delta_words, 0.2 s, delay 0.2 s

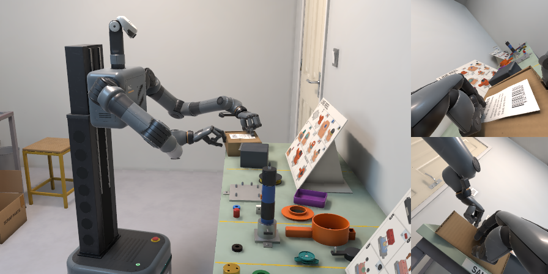R 74 543 1836, 82 57 2, 57 -82 1, 11, tips 17 32 124, 25 61 124, 6 59 124, -13 40 67. L 222 507 1844, 29 82 -50, -40 58 71, 0, tips 24 -44 81, 24 -51 125, 6 -43 75, -13 -40 67. Base. Camera 582, 0 27 96, 100 0 0

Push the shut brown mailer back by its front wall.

R right 24 down 3 tipleft 1 open 3t500500500i500501500m500504501r500500500 L down 8 near 1 tipaway 0t500500501i500499499m500499500r500500500 B500500500
